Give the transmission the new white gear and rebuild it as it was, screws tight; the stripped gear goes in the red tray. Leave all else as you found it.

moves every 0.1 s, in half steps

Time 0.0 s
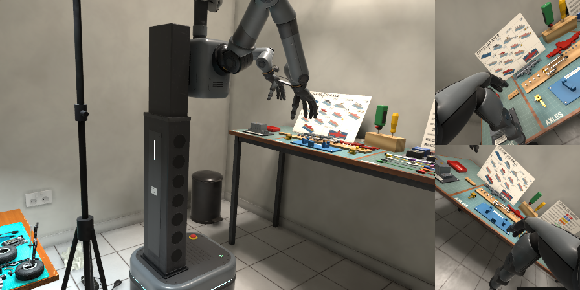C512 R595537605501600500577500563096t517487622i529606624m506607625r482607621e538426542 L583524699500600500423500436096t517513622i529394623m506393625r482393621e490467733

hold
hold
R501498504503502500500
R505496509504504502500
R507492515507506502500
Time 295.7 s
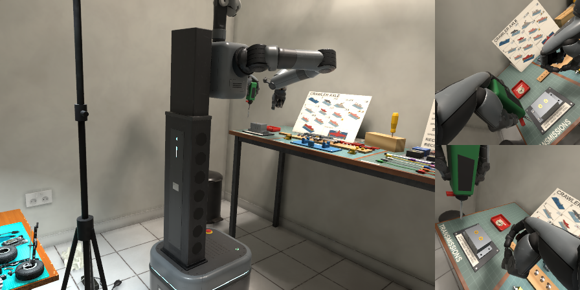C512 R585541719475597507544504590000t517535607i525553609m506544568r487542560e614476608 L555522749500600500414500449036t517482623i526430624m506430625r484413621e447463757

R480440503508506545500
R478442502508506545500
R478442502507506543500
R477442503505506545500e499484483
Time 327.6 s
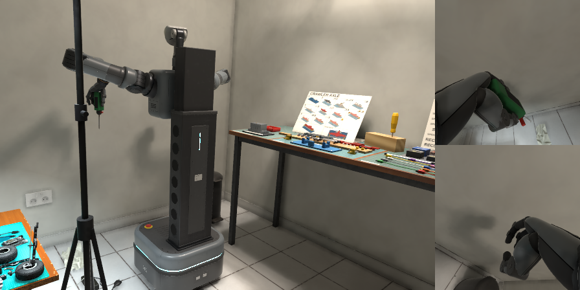C512 R416569814515597519445492583008t517529608i525563609m506544575r487540567e511501796 L328548731500600500584500446036t518482623i526430624m506431625r484413621e338491629

R502538499e500538500 L500536500e500538500
R500540500e500540500 L500536500e500538500
R500536500e500538500 L500534500e500538500
R500536500e500536500 L502534499e500538500
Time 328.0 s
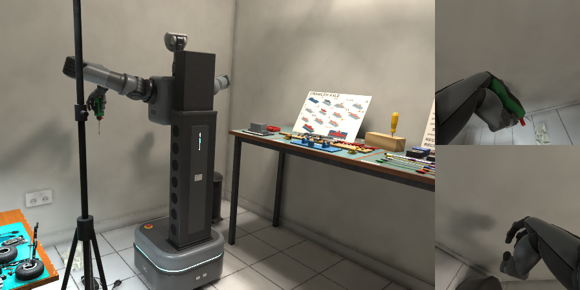C512 R416577814515597519445492583008t517529608i525563609m506544575r487540567e511509796 L328557731500600500584500446036t518482623i526430624m506431625r484413621e338499629

R502538499e500536500 L502536499e500536500
R502536499e500536500 L502534499e500534500
R500532500e500534500 L501530502e500532500
R500534500e500534500 L500532500e500534500
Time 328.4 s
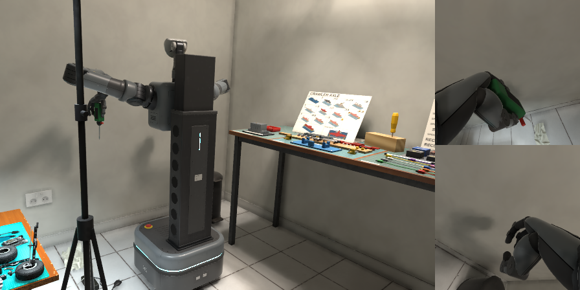C512 R416585814515597519445492583008t517529608i525563609m506544575r487540567e511517796 L328564731500600500584500446036t518482623i526430624m506431625r484413621e338506629

R500534500e502534499 L500530500e502536499
R500538500e502540499 L500536500e502540499
R502544499e500546500 L500542500e500544500
R500542500e500544500 L500542500e500542500
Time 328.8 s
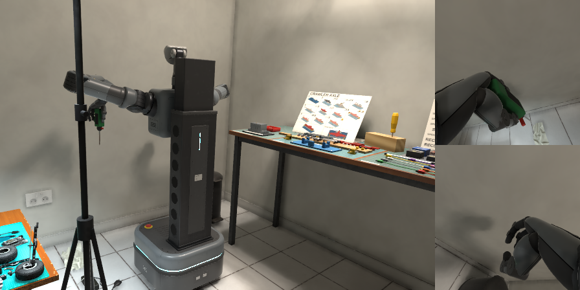C512 R416593813515597519445492583008t517529608i525563609m506544575r487540567e511525796 L328573731500600500584500446036t518482623i526430624m506431625r484413621e338515629

R500540500e500542500 L502540499e500542500
R500540500e500540500 L502538499e500542500
R502540499e500540500 L502538499e500540500
R500540500e500540500 L500536500e500538500
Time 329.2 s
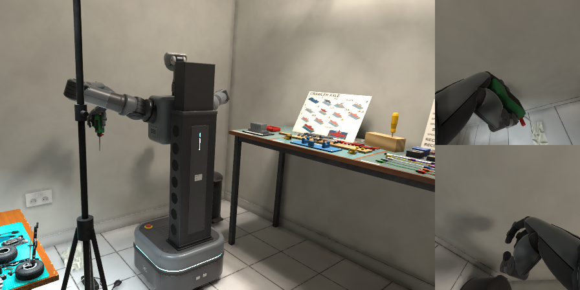C512 R416601814515597519445492583008t517529608i525563609m506544575r487540567e511534796 L328581730500600500584500446036t518482623i526430624m506431625r484413621e338524629

R501538502e502538499 L500534500e500538500
R502538499e502538499 L500536500e500538500
R502540499e500540500 L500538500e500540500
R500540500e500540500 L500538500e500540500
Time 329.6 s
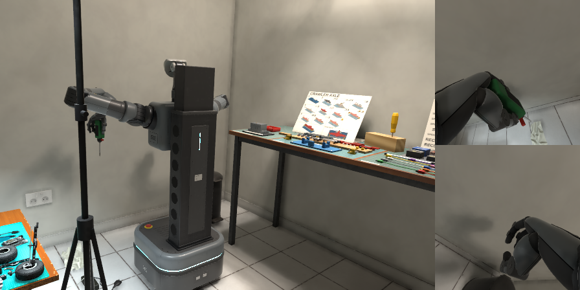C512 R416610813515597519445492583008t517529608i525563609m506544575r487540567e511543796 L328590731500600500584500446036t518482623i526430624m506431625r484413621e338532629

R500538500e500540500 L502536499e500540500
R500534500e500536500 L503532500e500536500
R502532499e502534499 L502530499e500534500
R500528500e502530499 L500524500e502534499
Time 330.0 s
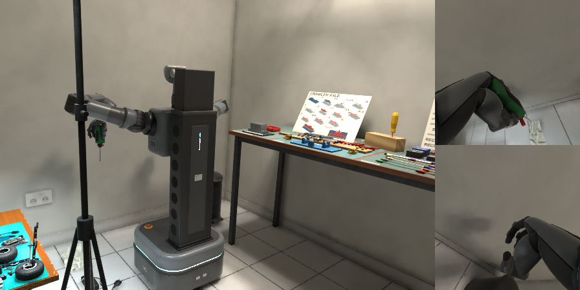C512 R416618814515597519445492583008t517529608i525563609m506544575r487540567e511550796 L328598731500600500584500446036t518482623i526430624m506431625r484413621e338540629

R500520500e502526499 L500518500e502530499
R500512500e502516499 L500510500e502518499
hold
hold
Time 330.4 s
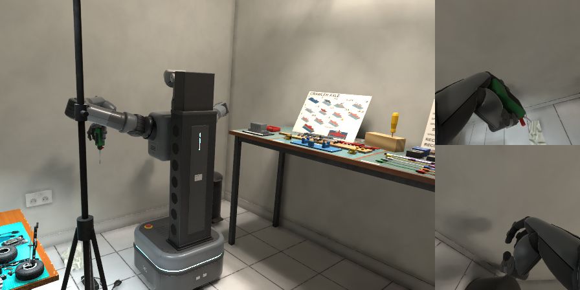C512 R416621814515597519445492583008t517529608i525563609m506544575r487540567e511554796 L328601731500600500584500446036t518482623i526430624m506431625r484413621e338544628

hold
hold
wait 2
R502504499 L500504500
R502512499e500514500 L500510500e500512500
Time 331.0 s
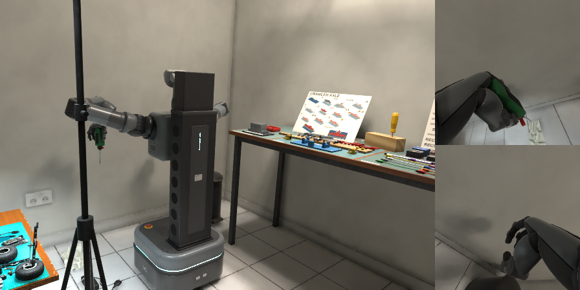C512 R416621814515597519445492583008t517529608i525563609m506544575r487540567e511554796 L328601731500600500584500446036t518482623i526430624m506431625r484413621e338544628

R500522500e500524500 L501518502e500522500
R500530500e500530500 L501526502e500532500
R500534500e500536500 L500534500e500536500
R500542500e500542500 L500542497e500540500
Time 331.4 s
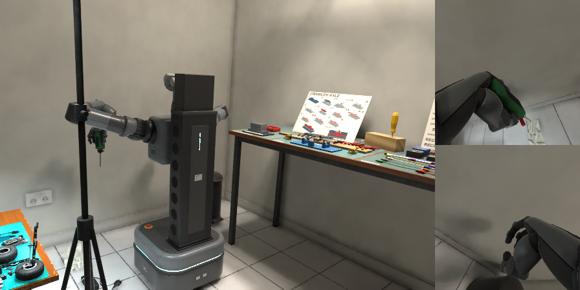C512 R416628814515597519445492583008t517529608i525563609m506544575r487540567e511560796 L328607731500600500584500446036t518482623i526430624m506431625r484413621e338551629

R500550500e498546501 L502548499e500542500
R500552500e498546501 L500548500e498544501
R500546500e500542500 L500542500e498542501
R500536500e502538499 L500536500e500538500
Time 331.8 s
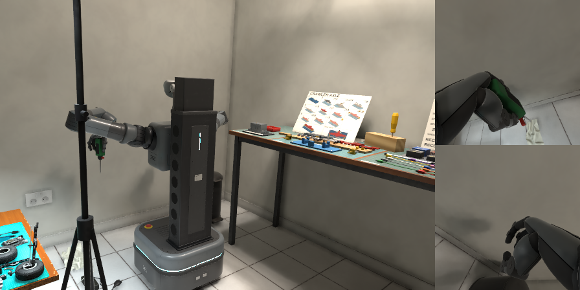C512 R416638814515597519445492583008t517529608i525563609m506544575r487540567e511570796 L328617731500600500584500446036t518482623i526430624m506431625r484413621e338560629

R502540499e502540499 L501538502e500540500
R502542499e500544500 L500540500e500542500
R500540500e500542500 L500540500e500540500
R500536500e500538500 L502536499e502540499
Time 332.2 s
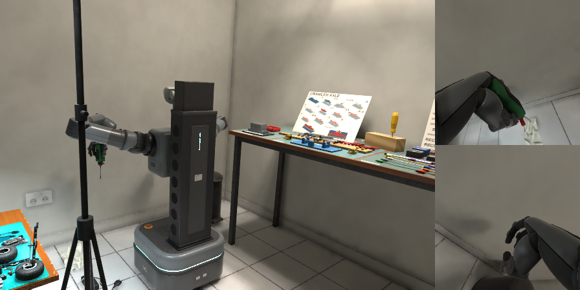C512 R416647814515597519445492583008t517529608i525563609m506544575r487540567e511579796 L328626731500600500584500446036t518482623i526430624m506431625r484413621e338568629

R500542500e500542500 L502536499e502542499
R500544500e500544500 L500542500e500542500
R500542500e500544500 L500540500e500542500
R500542500e500542500 L500540500e500542500
